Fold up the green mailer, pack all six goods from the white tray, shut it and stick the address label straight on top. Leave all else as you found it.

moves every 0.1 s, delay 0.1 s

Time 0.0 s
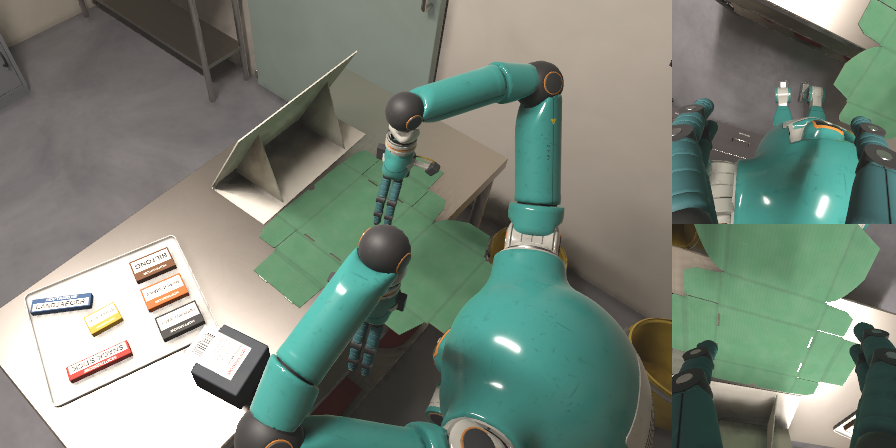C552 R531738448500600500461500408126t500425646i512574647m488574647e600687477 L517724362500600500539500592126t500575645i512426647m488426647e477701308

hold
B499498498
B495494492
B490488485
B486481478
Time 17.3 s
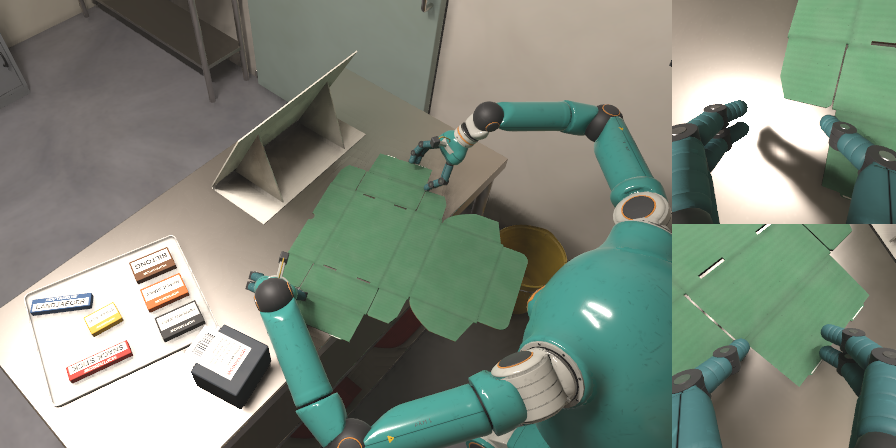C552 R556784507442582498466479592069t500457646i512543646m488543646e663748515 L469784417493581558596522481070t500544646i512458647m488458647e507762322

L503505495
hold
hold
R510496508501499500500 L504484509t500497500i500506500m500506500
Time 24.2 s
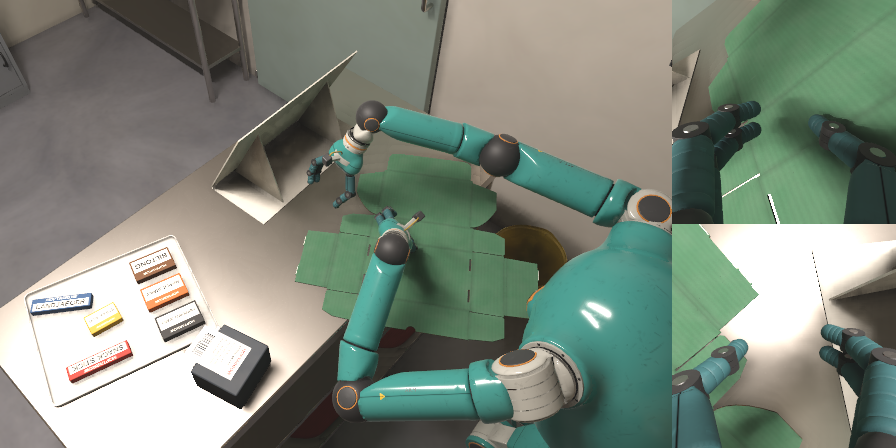C552 R494769480455588485436479574070t500456645i512543646m488543646e592735477 L538783461516564575566550444045t500532646i512470647m488470647e510779353

R509495506499501500500
R509496506 L500504500t500502501
R509496507
R518497510500502501500
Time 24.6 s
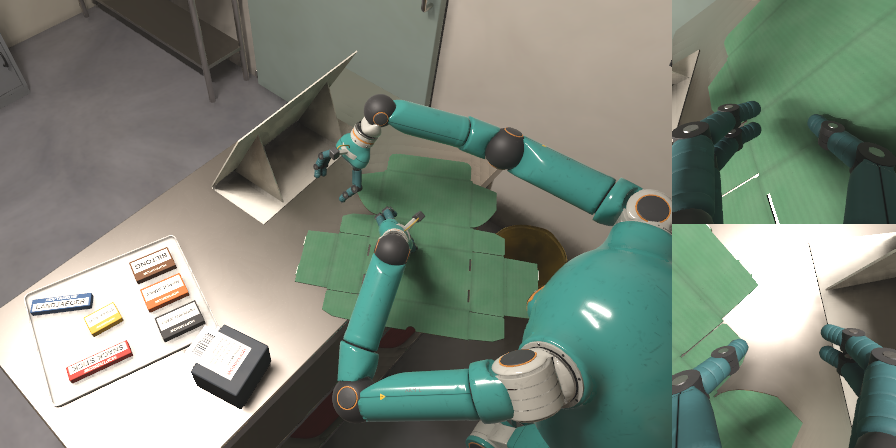C552 R498767483455588485437480575070t500456645i512543646m488543646e596736482 L538783460516564575566549444044t500531646i512470647m488470647e510779352

R533499516500504501500 L499503501t500503500
R545502521499504502500
R551502523499504502500
R555502524499505502500
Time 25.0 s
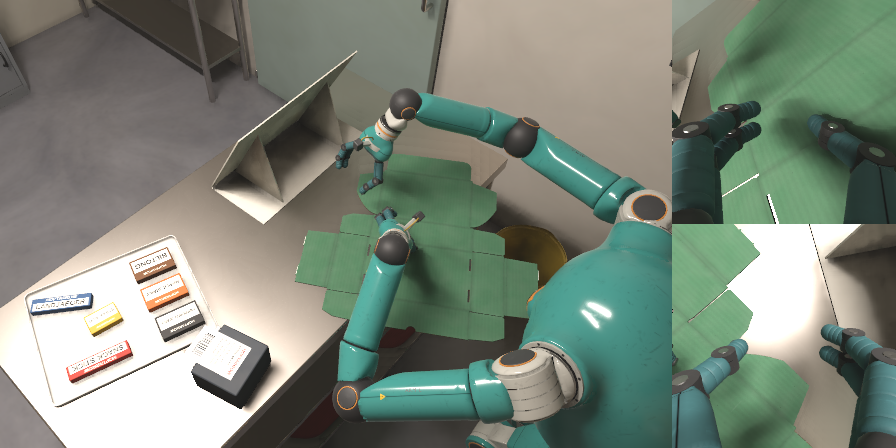C552 R516767491451586488442478579070t500456645i512543646m488543646e614743500 L538783461516564575566549443045t500532645i512470647m488470647e510779353

R558502525499506502500
R558503526499506502500
R557502525499505501500e560504520
R558502526499505501500e564499516
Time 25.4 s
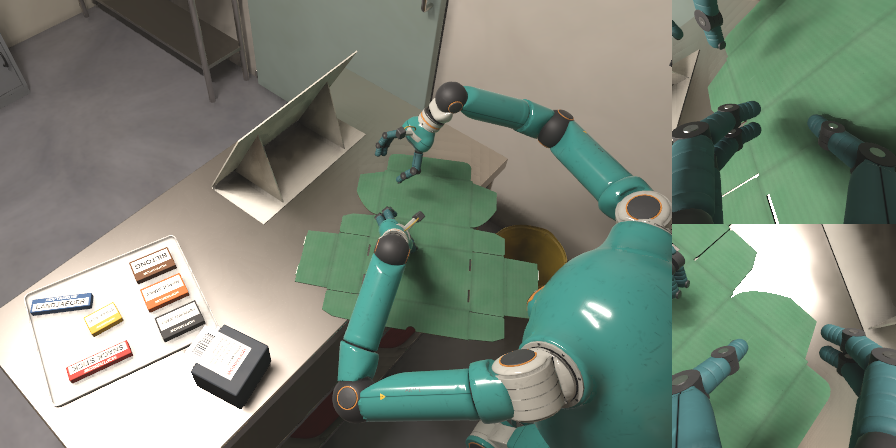C552 R541768502447585493450476583070t500456645i512543646m488543646e641748512 L538783461516564575566549444045t500532645i512470647m488470647e510779352

R558502526498505502500 Lt500502501
R558503525499505502500
R558502526499506502500
R557502526499506502500
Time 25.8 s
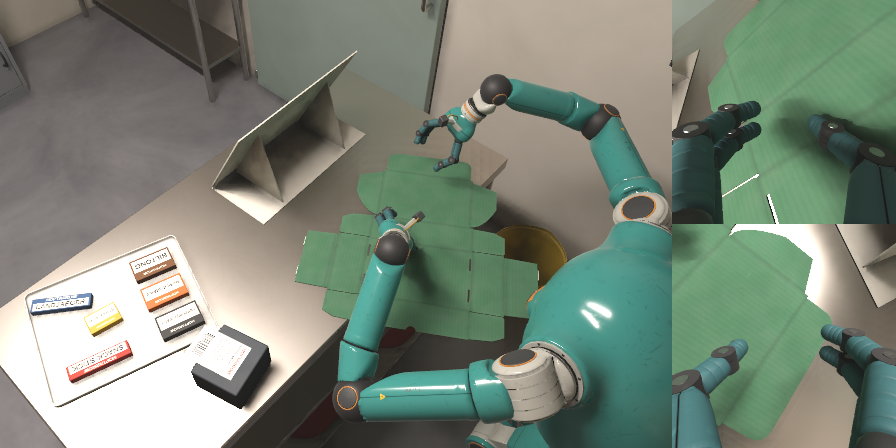C552 R566769513444583496459476588070t500456645i512543646m488543646e670746514 L538783460516564575566549443044t500532646i512470647m488470647e510779352

R557502525499505502500
R555505524500505501500
R543514519500504501500
R528523513500503501500
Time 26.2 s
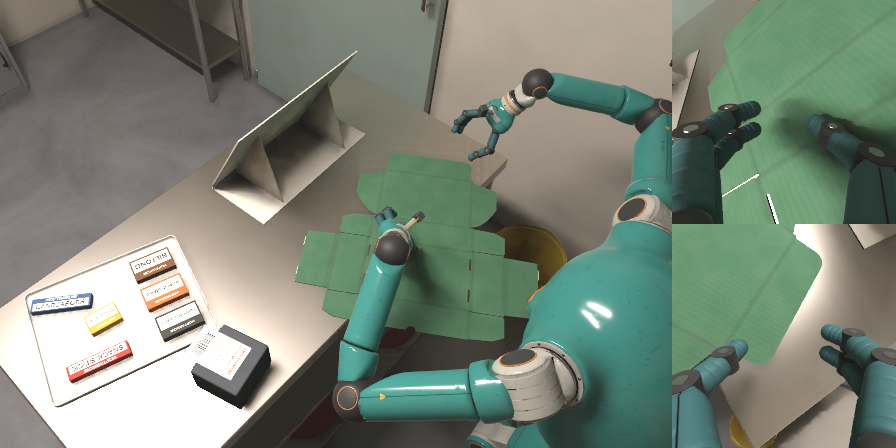C552 R588772523441581500466475591070t500456645i512543646m488543646e695735507 L538783460516564575566549443044t500531646i512470647m488470647e510779352

R513530507e514490492
R503530503e503502499 L499504501
R500520501
hold
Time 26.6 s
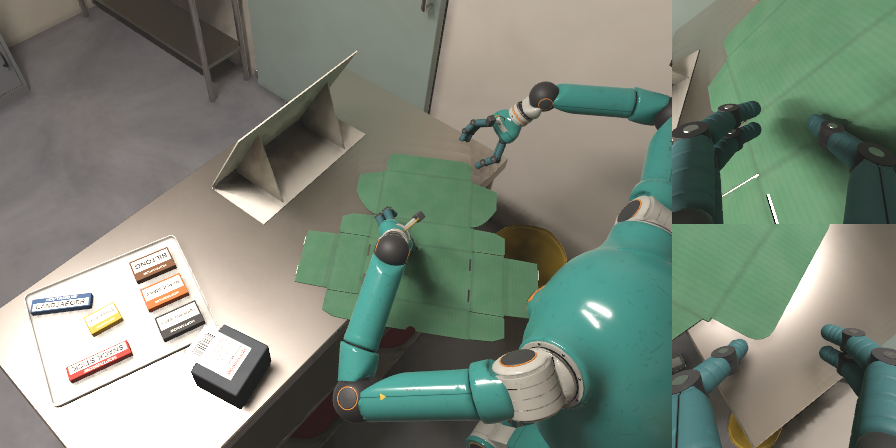C552 R592783525441581501467475591070t500456645i512543646m488543646e699733505 L538783460516564575566549444044t500531646i512470647m488470647e510779352

L499503500
hold
R499501500
R498503498
R498506496 Lt500503500
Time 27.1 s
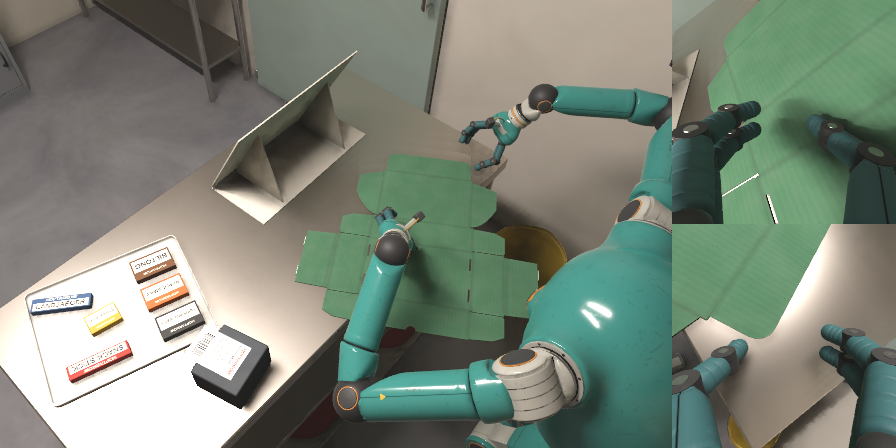C552 R592784525441581501467475591069t500456645i512543646m488543646e699734505 L538783460516564575566549444044t500531646i512470647m488470647e510779352

R497507495
R496508496 L499503501
R492507498
R486505503t500495501 L499503501
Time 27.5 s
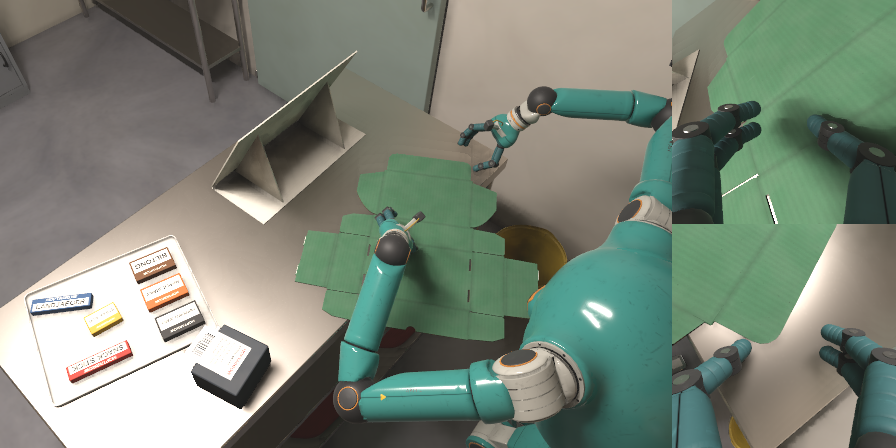C552 R590784523441581500467475591066t500460645i512543646m488543646e697736506 L538783460516564575566550444044t500531645i512470647m488470647e510779352

R477505513500502501500t500494501
R470505521500504502500t500495501
R466505523501506502500t500497501 L499503501t500504501
R465505522502507503500
